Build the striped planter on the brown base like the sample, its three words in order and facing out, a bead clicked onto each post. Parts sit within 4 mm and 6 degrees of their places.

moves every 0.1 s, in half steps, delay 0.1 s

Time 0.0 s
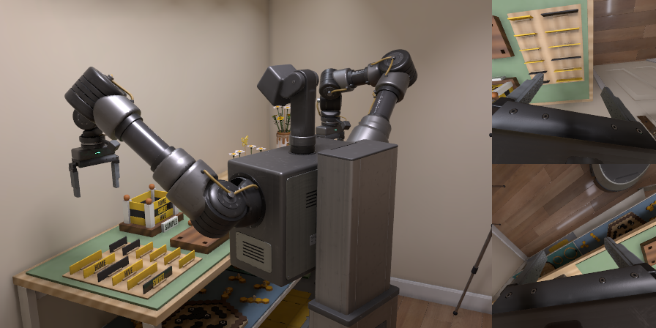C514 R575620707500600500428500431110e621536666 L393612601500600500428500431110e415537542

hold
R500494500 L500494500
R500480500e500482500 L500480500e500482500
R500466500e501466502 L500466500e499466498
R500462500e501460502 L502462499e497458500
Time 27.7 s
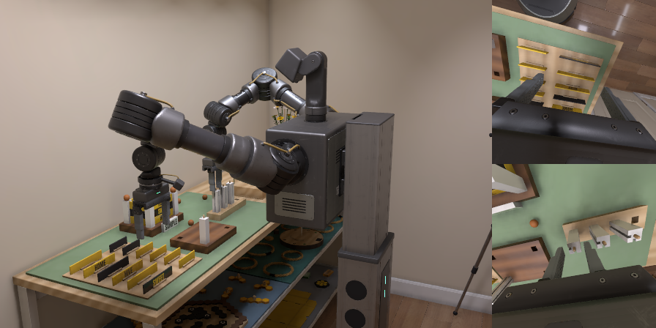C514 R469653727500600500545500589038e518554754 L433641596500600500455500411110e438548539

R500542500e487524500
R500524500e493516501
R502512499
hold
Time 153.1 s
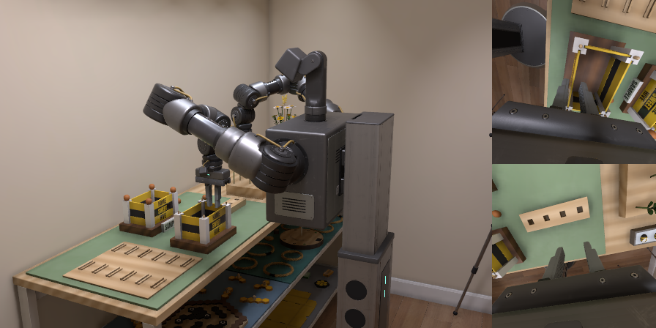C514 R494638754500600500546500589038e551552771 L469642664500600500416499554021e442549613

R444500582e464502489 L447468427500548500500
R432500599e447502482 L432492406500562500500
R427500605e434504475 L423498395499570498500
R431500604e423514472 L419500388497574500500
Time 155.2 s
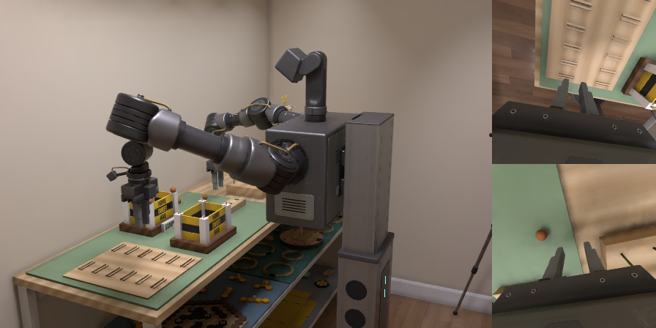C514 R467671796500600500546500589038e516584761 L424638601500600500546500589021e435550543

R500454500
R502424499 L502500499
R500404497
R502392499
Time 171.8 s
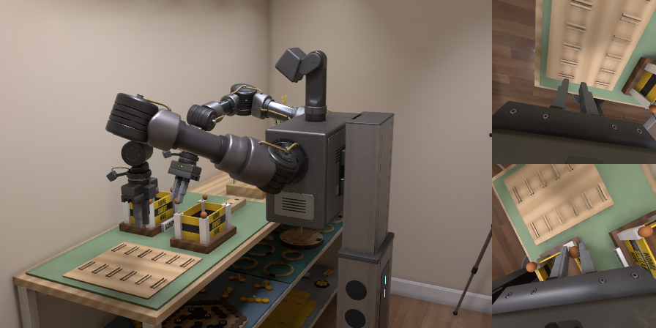C514 R440642663472591469426500567021e496566733 L424638600500600500546500589021e435550543

R505504488
hold
R500500500
hold
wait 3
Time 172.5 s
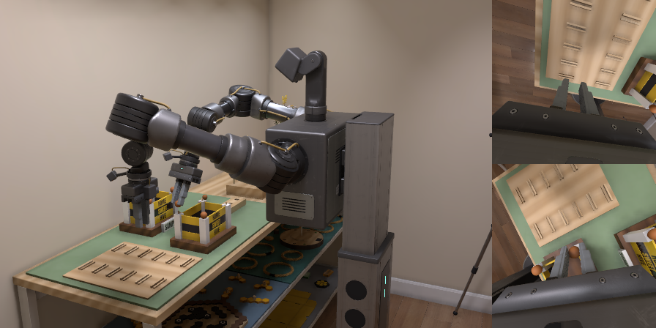C514 R441643661472591469426500567021e495567732 L424638600500600500546500589021e435550543

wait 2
R500502500
R500504500
R500512500
R500520500
R500522500
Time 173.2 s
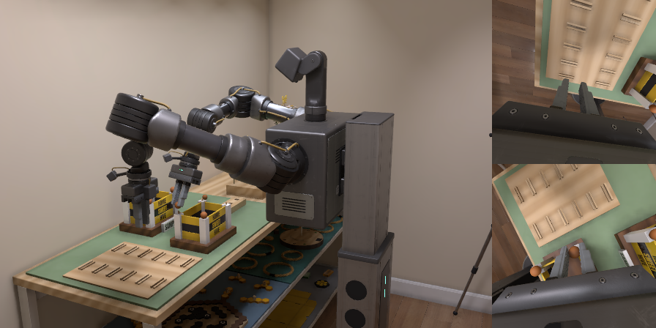C514 R441645661472591469426500567021e495569732 L424638600500600500546500589021e435550543

R501520502
R501512502
hold
hold
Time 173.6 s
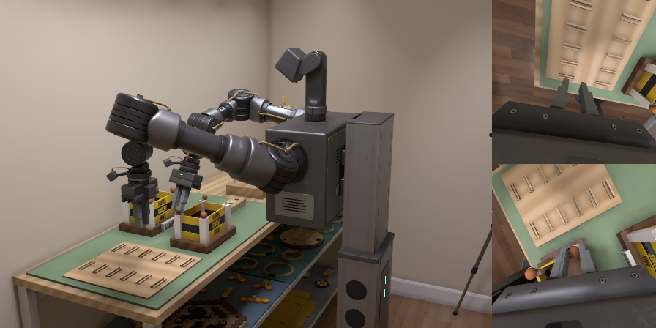C514 R441648661472591469426500567021e495570732 L424638600500600500546500589021e435550543

R500506500
R500514500
R500516500
R501518502
R500518500
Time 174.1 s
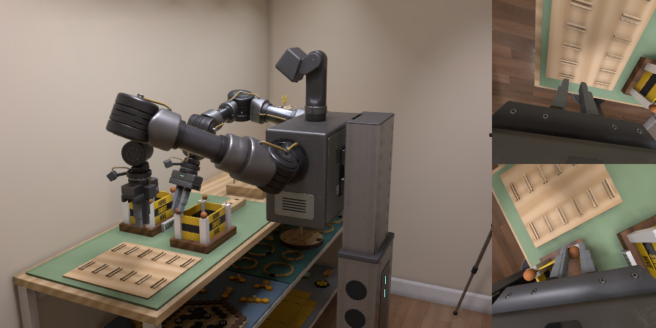C514 R441649661471590468426500567021e494571732 L424638600500600500546500589021e435550543

hold
hold
R500512500
R501506502502500499510
hold
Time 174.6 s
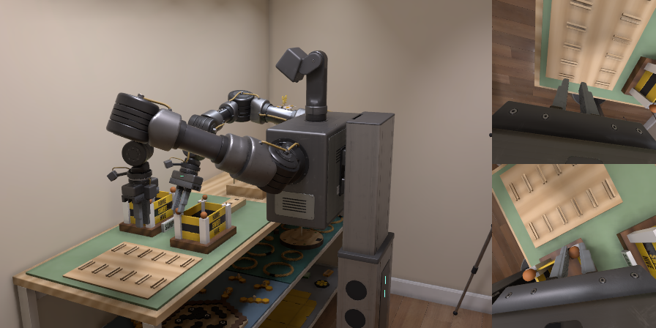C514 R441650661471590468426500567021e494572733 L424638600500600500546500589021e435550543

R500506500
hold
hold
hold
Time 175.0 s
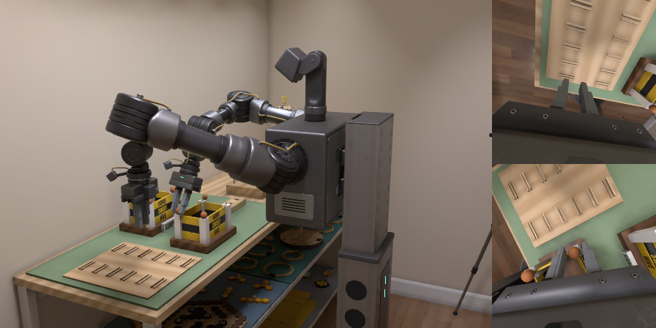C514 R440650661471591469426500567031e494572732 L424638600500600500546500589021e435550543

hold
R500478500e504480499
R500456503500500500505e509462498
R498442513500502500500
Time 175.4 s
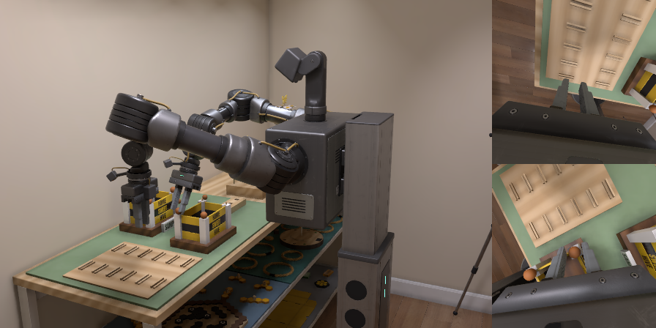C514 R440646662471591469426500567031e495568732 L424638600500600500546500589021e435550543

R497442527502506499500
R494462548502510499500
R491486569502514499500
R486500591500518497500
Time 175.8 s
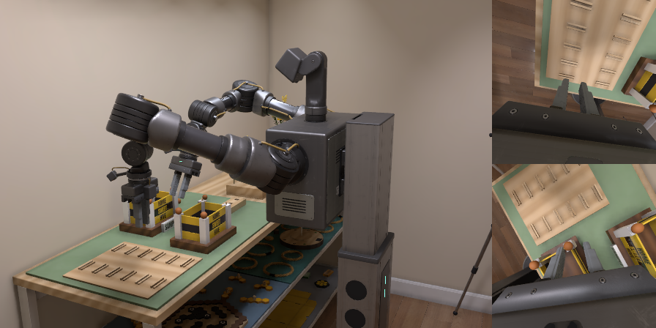C514 R439638670470591471430499572036e499563736 L424638600500600500546500589021e435550543

R484502609502522496500
R483502624503524497500
R482500632503526497500
R480500633503526497500
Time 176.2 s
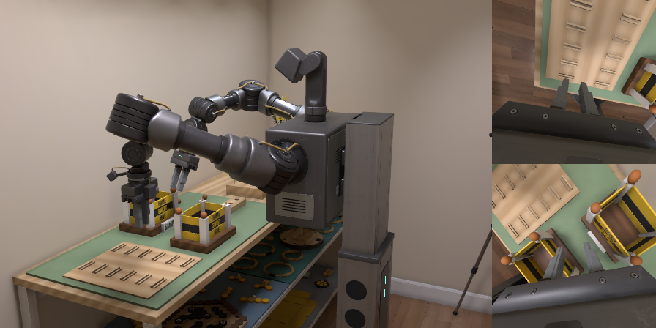C514 R435638695468592478444500583036e507564747 L424638600500600500546500589021e435550543

R482502632503526497500
R480506633503528497500
R482514632502528496500
R480530633502526496500e510514515
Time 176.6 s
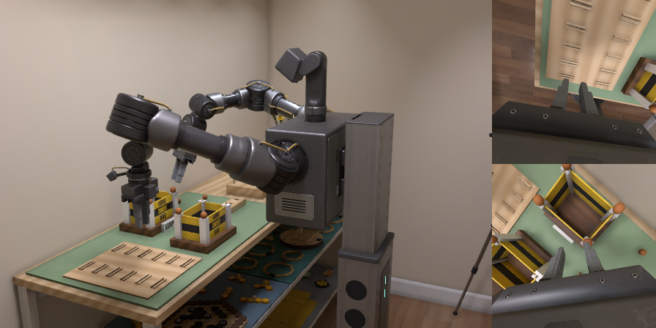C514 R431640723467593485461500592036e512566753 L424638600500600500546500589021e435550543

R480548633502526496500
R480564633502528496500
R482572632502528496500
R483574621503524497500
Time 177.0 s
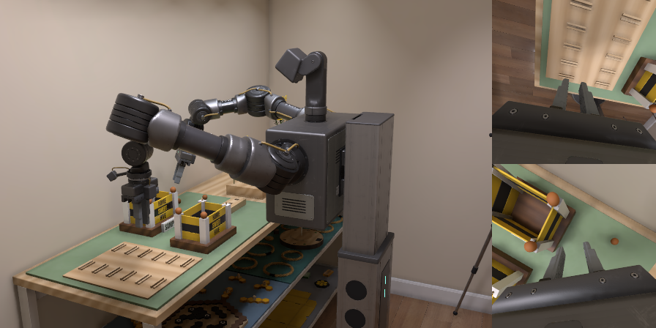C514 R428650748468594491477501597036e512570755 L424638600500600500546500589021e435550543

R484572607503522497500
R488570587503518497500
R489566567502514499500
R492550546502510499500
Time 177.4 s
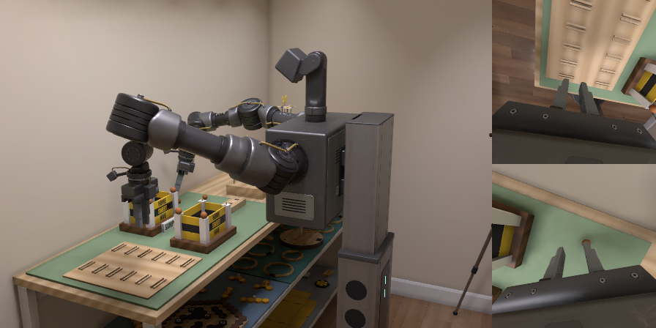C514 R425665769469595497491500600036e506582751 L424638600500600500546500589021e435550543

R494530526
R498514513501502502500
R498504504501502502500
hold
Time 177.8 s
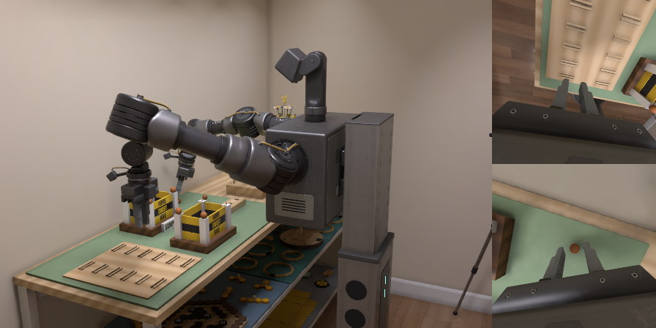C514 R425670775469595498495500600036e501590746 L424638600500600500546500589021e435550543

hold
hold
R500514497
R503526497
R503534497
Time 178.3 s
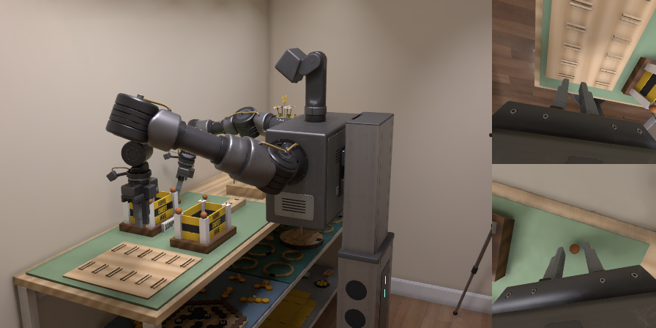C514 R425672774469595499495500600036e501592746 L424638600500600500546500589021e435550543

R502532499
R500524500
R500514500
R500506500
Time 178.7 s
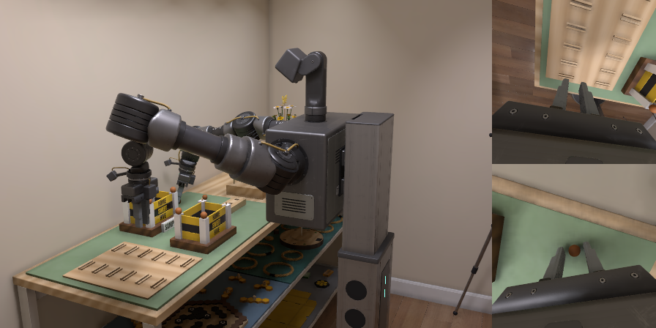C514 R425678774469595499495500600036e501596745 L424638600500600500546500589021e435550543

hold
hold
R500500500500500500464
hold
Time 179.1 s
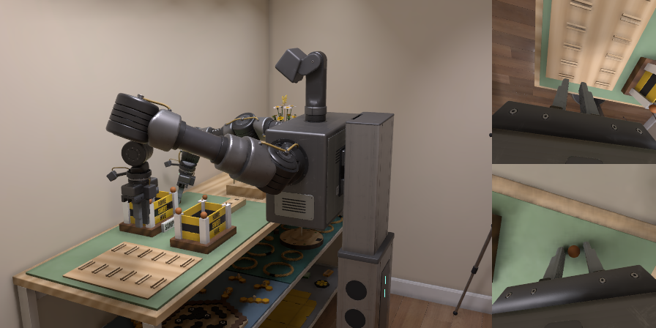C514 R425679774469595499495500600036e501596745 L424638600500600500546500589021e435550543

hold
hold
hold
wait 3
R503478492
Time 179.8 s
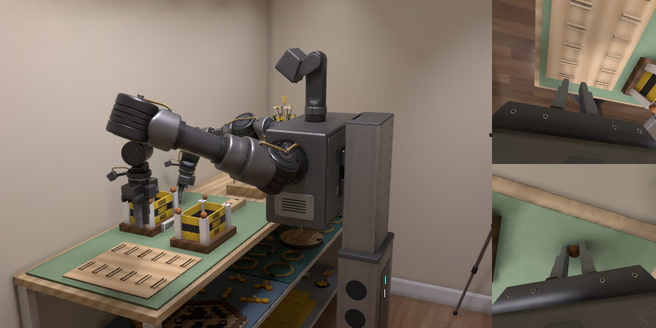C514 R425679774469595499495500600021e501596745 L424638600500600500546500589021e435550543

R509452479
R517416462
R525398444
R534386423
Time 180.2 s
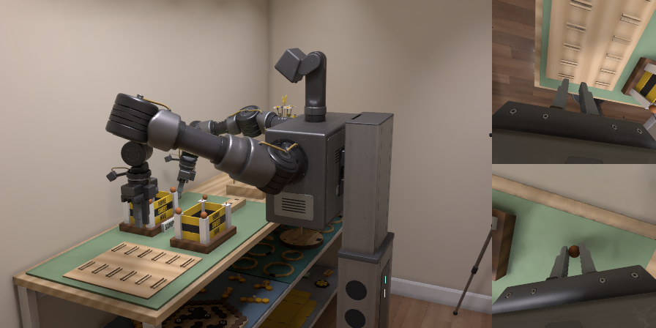C514 R427667769469595499495499600021e509583754 L424638601500600500546500589021e435550543

R543388402
R548410387
R551436379
R555466374e515464503
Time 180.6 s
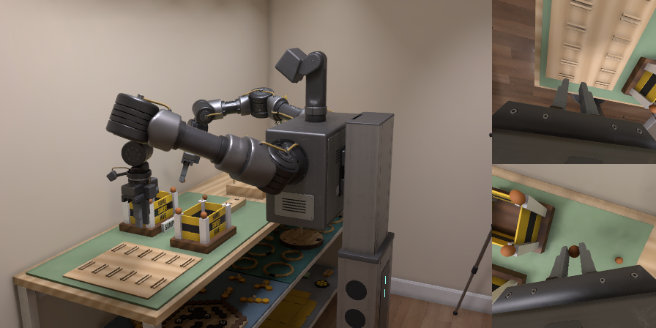C514 R436646748468595499495499600021e518569759 L424638600500600500546500589021e435550543

R555490374
R553500372
R553504372
R551504382
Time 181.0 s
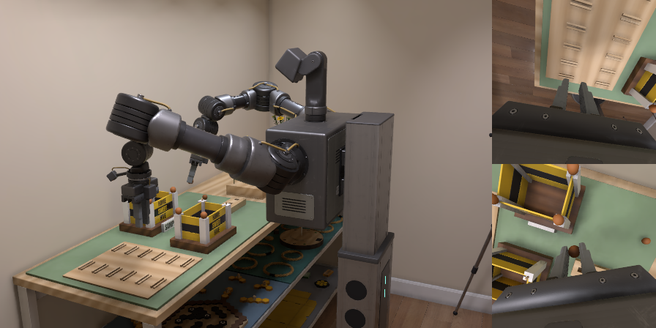C514 R445643725468595499495499600021e517566758 L424638600500600500546500589021e435550543

R545502393
R536500410
R529502433e474476464
R520502453e485468471
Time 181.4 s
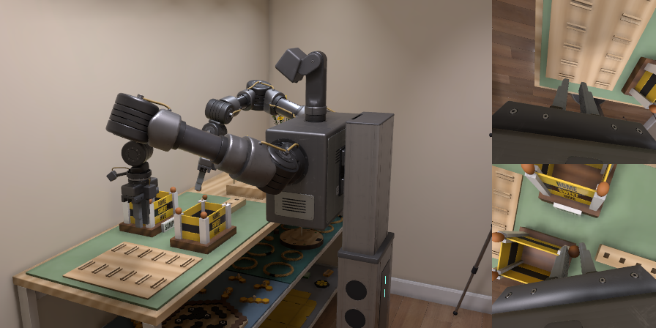C514 R455643701469595499495499600021e510563750 L424638600500600500546500589021e435550543

R513500473e492474478
R507500486
hold
hold
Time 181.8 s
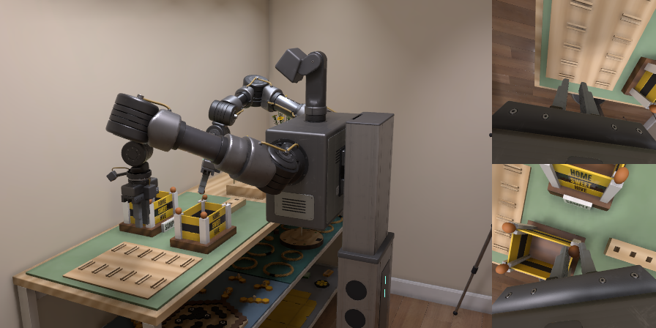C514 R458643696469595499495500600021e508560747 L424638600500600500546500589021e435550543

hold
hold
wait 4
R500502500
R502504499
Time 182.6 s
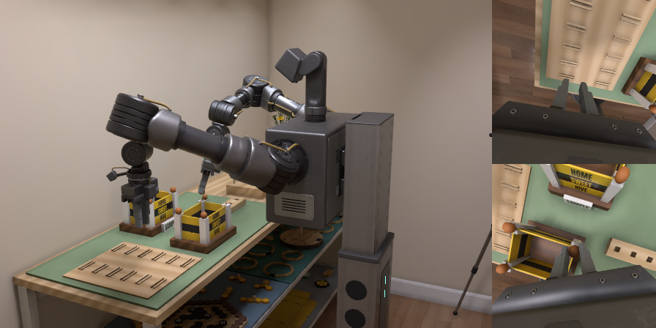C514 R458644696469595499495500600021e508560747 L424638600500600500546500589021e435550543

R502512499
R502520499
R500524500
R500520500
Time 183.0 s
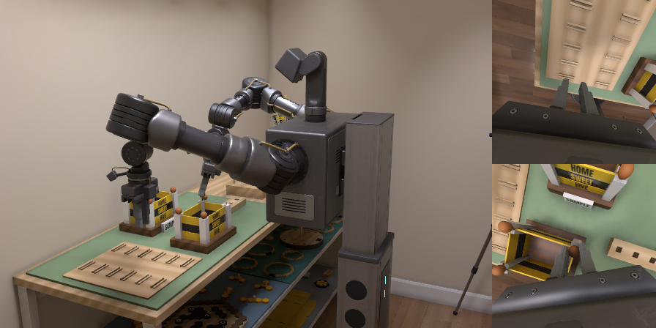C514 R458647696469595499495500600021e508561747 L424638600500600500546500589021e435550543

R500512500
hold
hold
R501506502
R500514500
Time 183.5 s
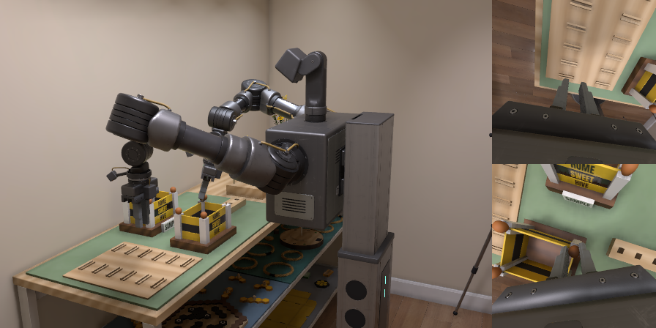C514 R458649696469595499495500600021e507563747 L424638600500600500546500589021e435550543

R500518500
R500518500
hold
hold
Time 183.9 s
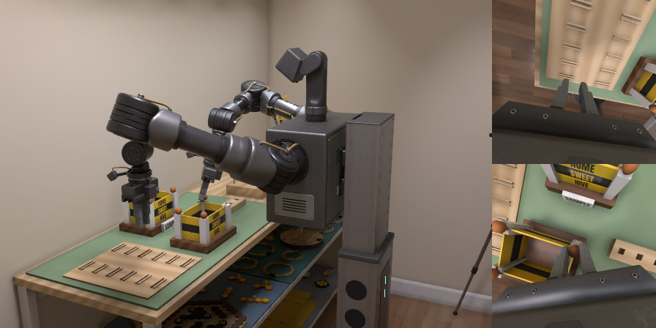C514 R458650696468595499495500600021e506565747 L424638600500600500546500589021e435550543

hold
R501510502
R501506502500500497510
R500504500
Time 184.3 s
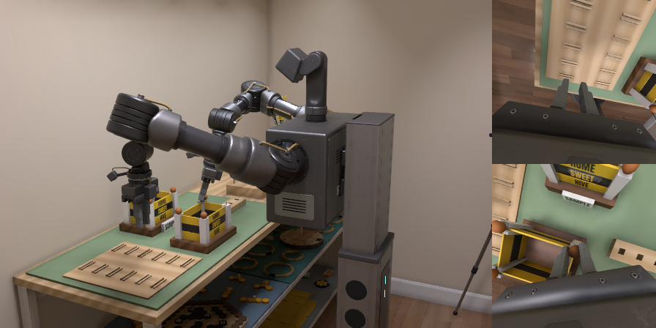C514 R458650696468595499495500600021e507565747 L424638600500600500546500589021e435550543

hold
hold
hold
hold
